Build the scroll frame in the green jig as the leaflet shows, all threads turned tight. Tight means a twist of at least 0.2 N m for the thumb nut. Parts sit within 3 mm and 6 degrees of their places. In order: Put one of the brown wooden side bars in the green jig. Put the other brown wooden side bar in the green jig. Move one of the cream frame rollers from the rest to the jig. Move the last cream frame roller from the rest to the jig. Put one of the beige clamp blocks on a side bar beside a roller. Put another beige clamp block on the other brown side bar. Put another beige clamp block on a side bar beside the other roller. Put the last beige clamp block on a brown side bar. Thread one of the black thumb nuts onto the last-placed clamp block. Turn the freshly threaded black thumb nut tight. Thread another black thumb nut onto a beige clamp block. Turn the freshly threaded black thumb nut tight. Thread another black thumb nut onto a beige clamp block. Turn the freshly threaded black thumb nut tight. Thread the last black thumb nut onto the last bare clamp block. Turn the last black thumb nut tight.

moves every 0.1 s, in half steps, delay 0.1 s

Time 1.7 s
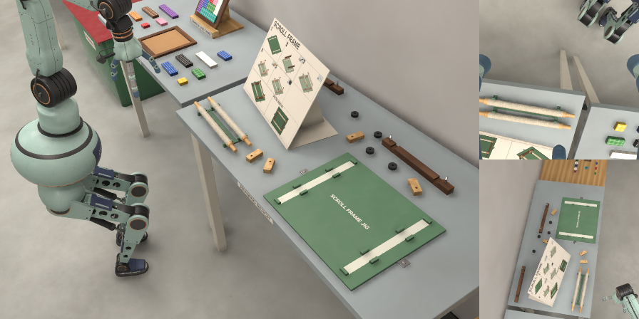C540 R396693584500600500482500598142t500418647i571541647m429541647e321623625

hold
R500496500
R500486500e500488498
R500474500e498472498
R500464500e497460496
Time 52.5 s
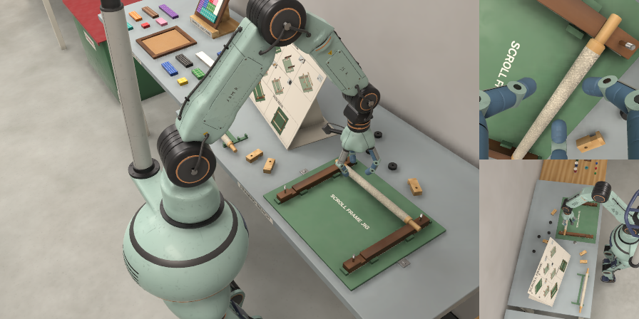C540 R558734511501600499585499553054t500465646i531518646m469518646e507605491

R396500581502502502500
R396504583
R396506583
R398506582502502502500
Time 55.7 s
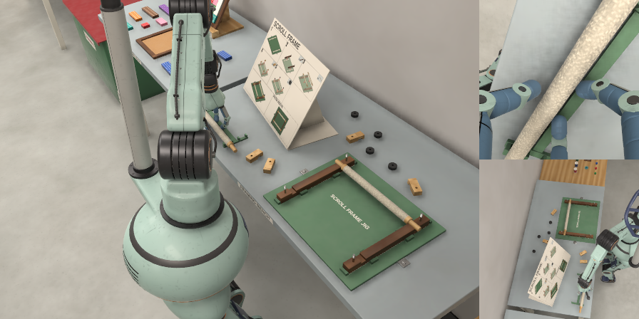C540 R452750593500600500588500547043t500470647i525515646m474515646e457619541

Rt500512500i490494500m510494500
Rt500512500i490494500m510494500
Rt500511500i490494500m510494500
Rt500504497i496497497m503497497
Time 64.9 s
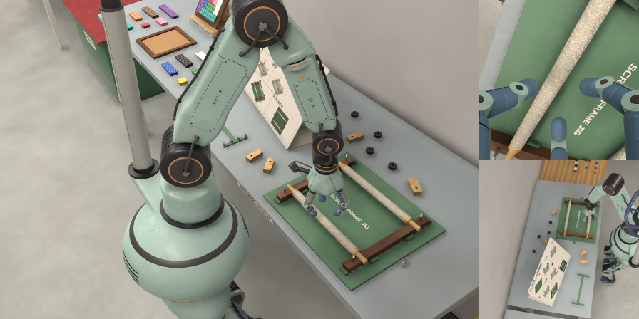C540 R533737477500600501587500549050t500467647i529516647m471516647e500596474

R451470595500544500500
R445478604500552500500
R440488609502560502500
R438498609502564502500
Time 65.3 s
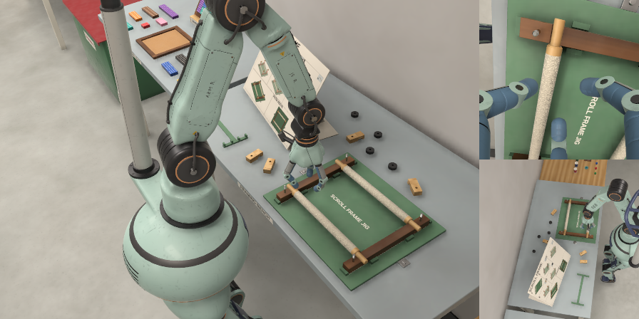C540 R523731497501600500598499518050t500467647i529516647m471517647e488591482

R434500610502566500500
R433502606502566500500
R429504605502568502500
R427508605502566502500
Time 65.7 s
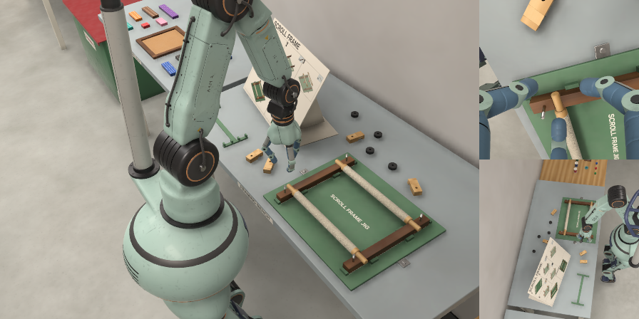C540 R508731520501600500595499469050t500467647i529516647m471517647e482591491

R428514599502560500500
R428520597502554502500
R438528585502544502500
R449536570502534502500
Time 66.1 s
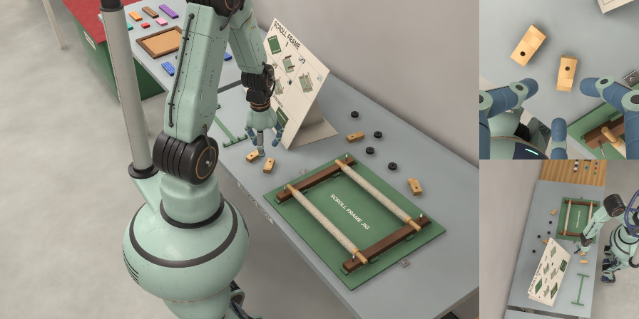C540 R493734540501600499574499433050t500467647i529516647m471517647e478594503

R465542547502518500500
R482540523502506500500
R492526509
hold
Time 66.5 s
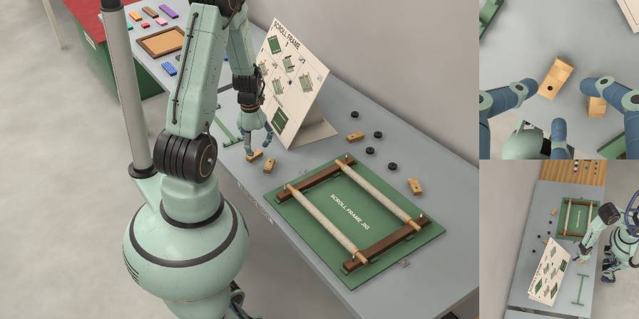C540 R487742549500600499565499424050t500467647i529516647m471517647e477600515

hold
hold
R500516498t500502500i497498499m503498499
R501530496t500506498i491495497m509495497
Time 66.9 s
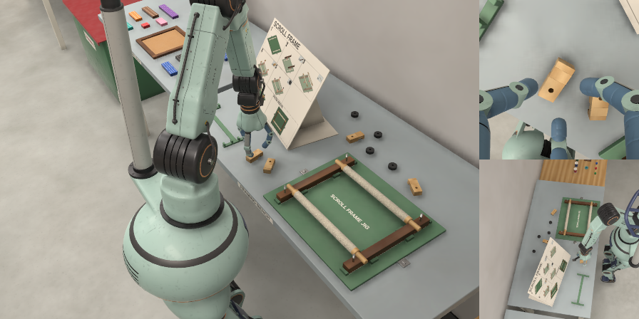C540 R487743549500600500565500424050t500467647i529516647m471517647e477601516

R501534496t500502499i496498499m504498499
R500532498t500506499i492496498m508496498
R500526498t500499501i503502501m497502501
R500518500
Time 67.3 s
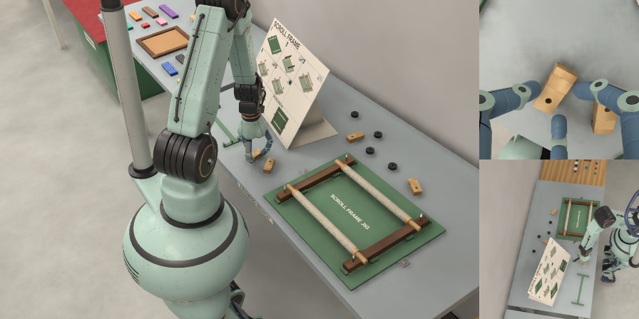C540 R487750548500600500566500425036t500472645i522512645m478513645e480605521

R500510500
Rm498501501
hold
Rt500505500i496498500m504498500
Rt500511500i491495500m510494500
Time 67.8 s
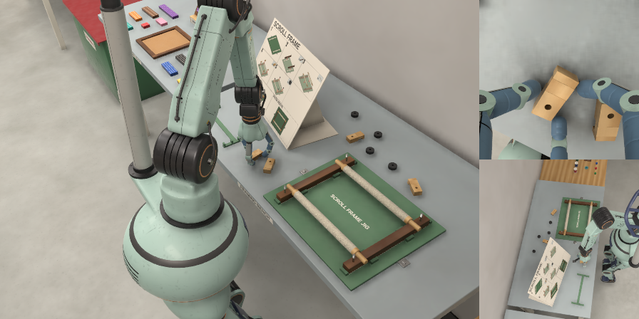C540 R487752548500600500566500424044t500470646i526515646m474515646e480607523

R500500500500500502500t500511500m510494500
Rt500500499i499500500m501499500
Rt500503497i496496497m504496497
Rt500508495i492493495m508493494
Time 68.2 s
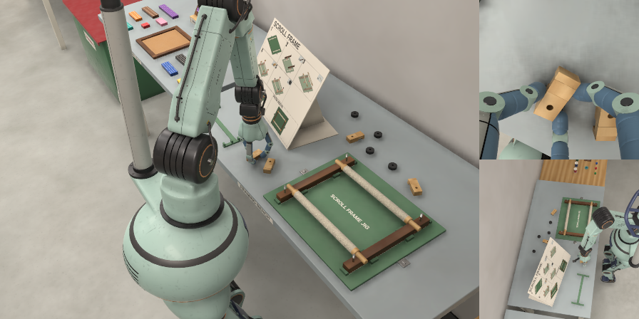C540 R487752548499600500565500424031t500476647i520513647m480513647e481607523

Rt500511495i490492494m511492493
Rt500513495i491492495m510492495
Ri495493497m505493497
Ri498493499m501493499
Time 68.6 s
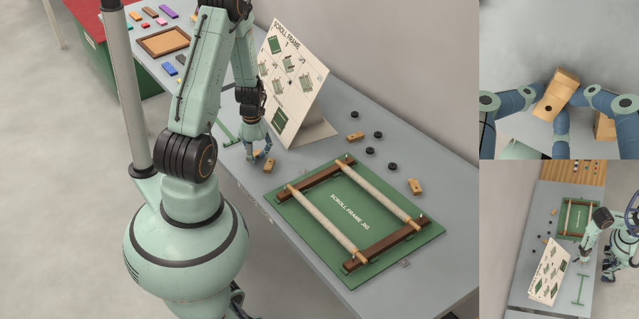C540 R487752548499600500566500424022t500476646i513511643m487511643e481607523

Rt500512496i495494497m504494497
R500496500
R500478498
R502456498500498500500
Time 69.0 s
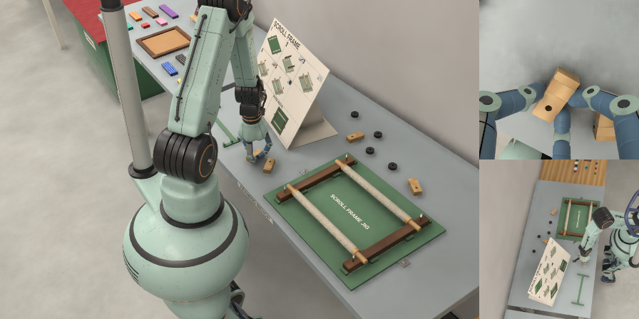C540 R487751548499600500566500424021t500476646i512511643m488511643e481607523

R515438497500484500500
R532430491500466500500
R551438487502444500500
R564452485502426502500
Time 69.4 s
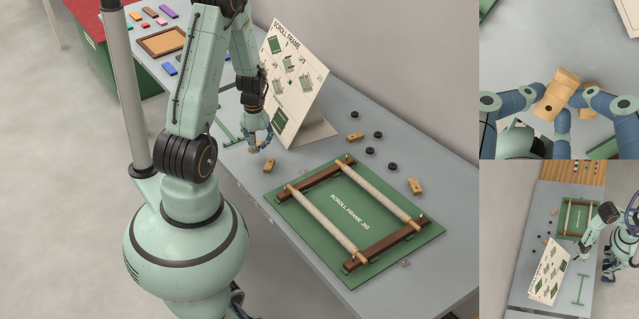C540 R490739547500600500575500433021t500476646i512511643m488511643e478599513

R568464486500418502500
R566472485500416500500
R562478485500416500500
R560482484500416502500
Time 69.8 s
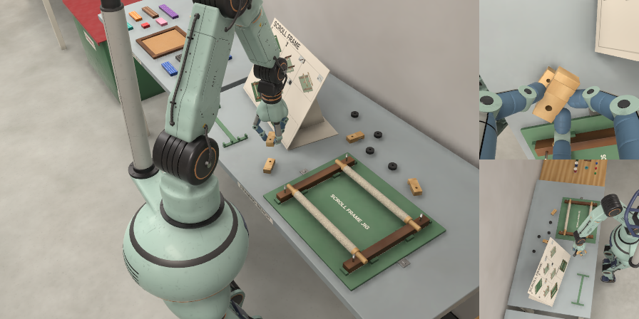C540 R504731544498600501599502485021t500476646i512511643m489511643e481595504

R560484484498414502500
R562486485498414500500
R559488486500416500500
R559488486500416502500
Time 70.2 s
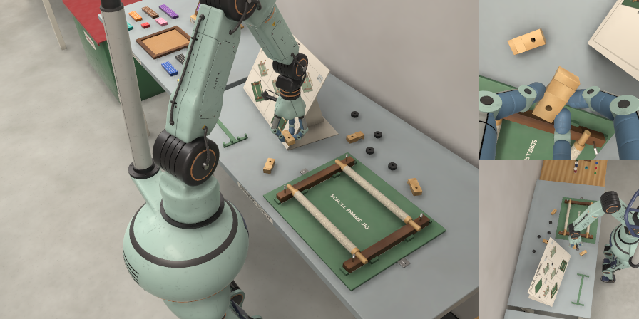C540 R517727541497600499589503546021t500476646i512511643m489511643e486596501

R559488486498416502500
R559488486498414500500
R562492485498414500500
R562498485498416500500
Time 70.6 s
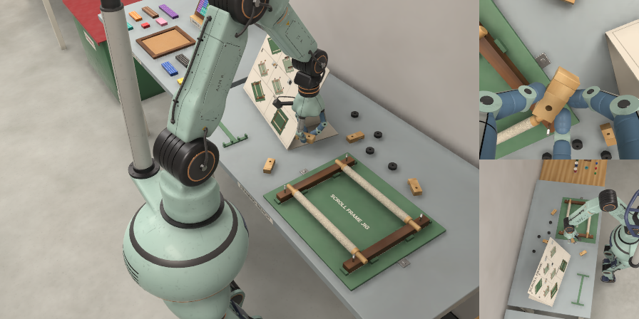C540 R530724538497600496544504589021t500476646i512511643m489511643e490597500

R566504483498416500500
R570510484498418500500
R572522484498420500500
R568534484498426498500
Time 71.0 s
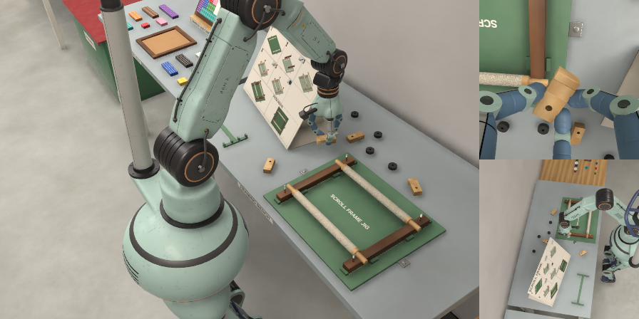C540 R544725534500600494484505598021t500476646i512511643m489511643e497601500

R549544486498450498500
R525542494498478498500
R509528497
R502510500500498498500
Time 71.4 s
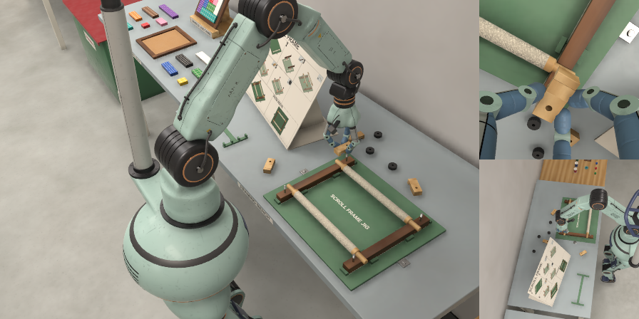C540 R555733532502600493449507586021t500476646i512511643m489511643e505608502

hold
hold
R500502500
R498506502498500500500
